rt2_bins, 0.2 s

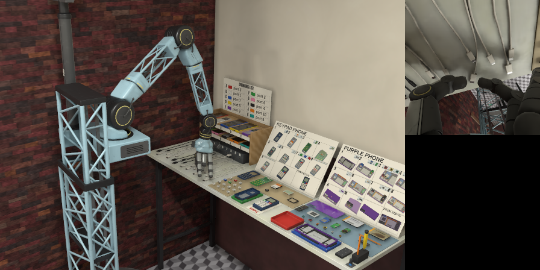R 556 35 32, -17 3 -98, -36 -93 3, 21, tips 0 -23 158, 30 125 157, 0 21 160, -30 125 157. Camera -784 -1841 1063, 55 76 -34, 81 -58 1

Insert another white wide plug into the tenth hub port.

0 127 128 128 128 128 128 220 128 128 128 128 128 128 128 128 128 128 128 128
